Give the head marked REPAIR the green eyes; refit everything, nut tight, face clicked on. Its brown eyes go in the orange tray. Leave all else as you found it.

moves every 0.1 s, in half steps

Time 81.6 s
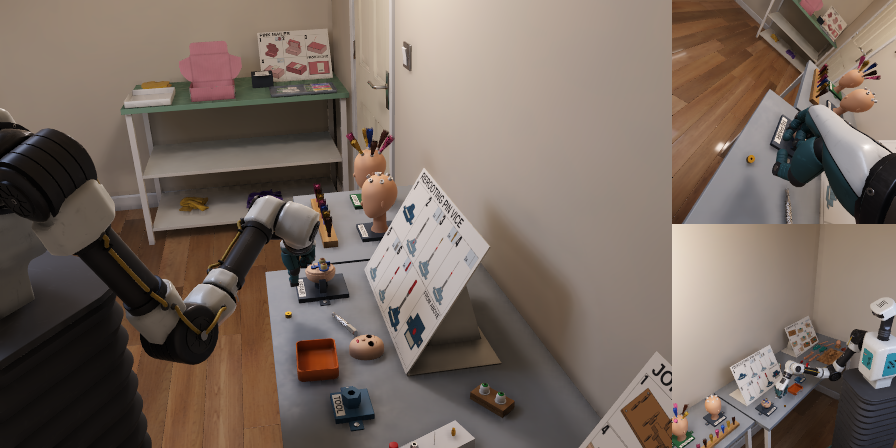C525 R469672552500600506486494599005t517532606i518562608m506543574r490540566l479539560e430642464

R559494576500508500500t500498500i500497499
R559496576500508500500t501501498i501495497m500500498r500500498l500501498
R556496572500506500500t500499499i500499499m500500501r499500500l500501500
R551496565500506500500t500503499i500498499m500501500r500500499l500500499
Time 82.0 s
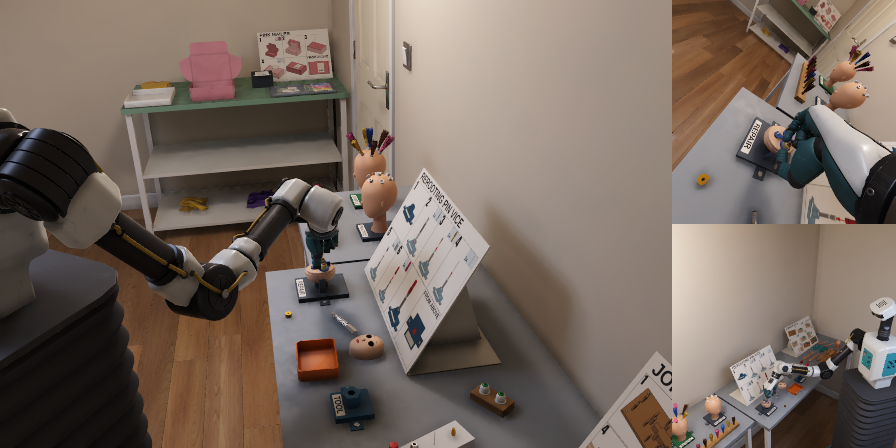C525 R482671568499600505491494599003t518533605i519558607m506543573r490540565l479539559e436632481

R540496551t499500501i499502501m500501502r500500501l500500501
R525496535501504498500
R510496516t500500501m500500501
R502496505
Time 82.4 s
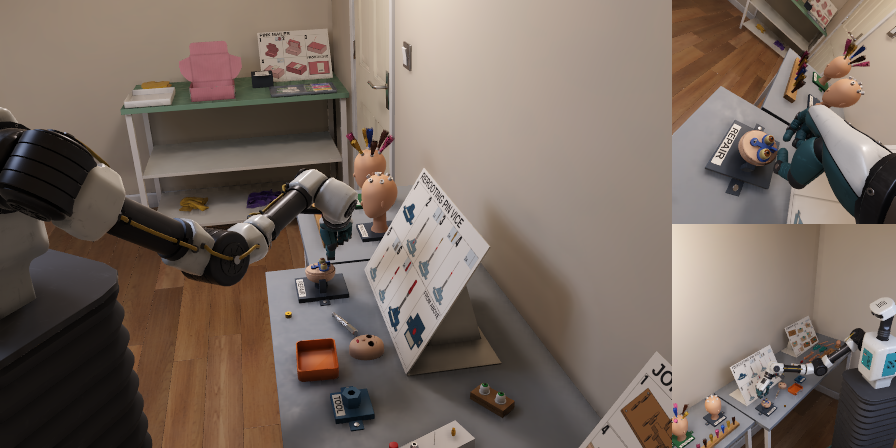C525 R488671576499600505493494600004t517533606i518560608m506544574r490540566l478539559e440623490

hold
hold
hold
R496514498
R496528498
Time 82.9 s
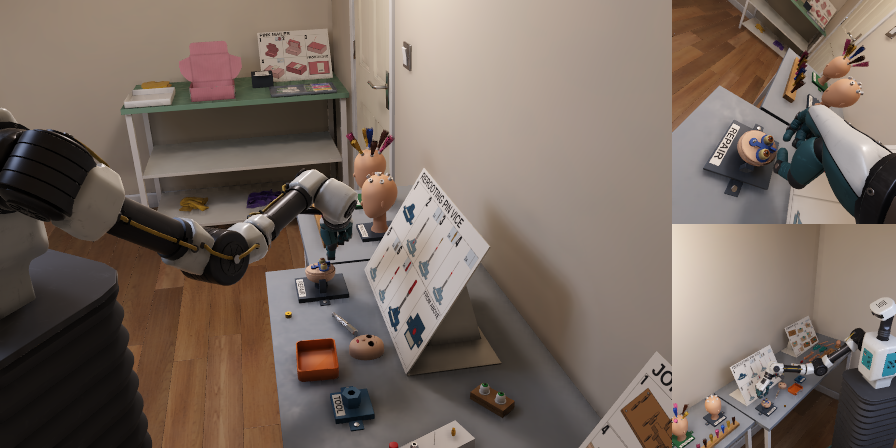C525 R488671576499600506493494600003t517533607i518561608m506543574r490540566l478539559e440623490

R496530498
R496520498t500505500i500495500
R496510498
R496504498i501495500
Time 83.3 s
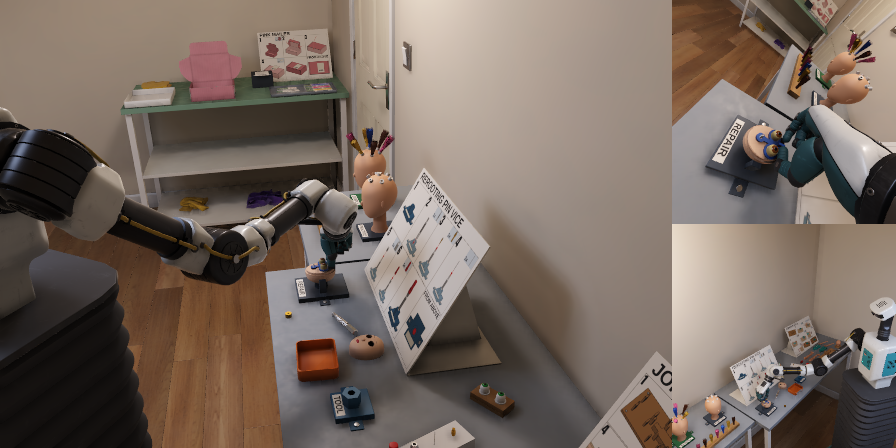C525 R488678576499600506493494600000t517537607i518557608m506543574r490540566l478539559e439623490

Ri501495500
Ri501495500
R498496499t500496500i500499500
Rt500500498i500499498m500500499
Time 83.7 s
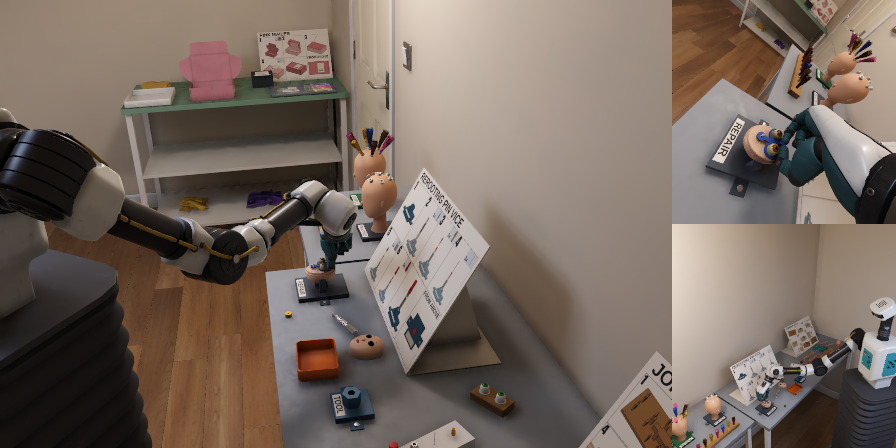C525 R488678576499600506493494600000t517537607i519554609m506543574r490540566l478539559e439623490

Rt501503497i501497497m500500497r500500497l501500498
Rt501506497i501494497
Rm500500497r500500497l501500497
R497494496m500500497r500500497
